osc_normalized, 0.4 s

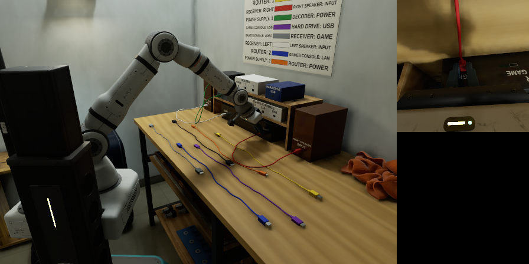R 399 -628 45, 29 -51 -81, 87 48 0, 13. Base. Camera -763 -423 491, 93 6 -36, 5 -100 -3

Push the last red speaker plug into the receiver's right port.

[-0.001, 0.001, -0.003, 0.000, 0.000, 0.000, 0.50, 0.000, 0.000, 0.000]
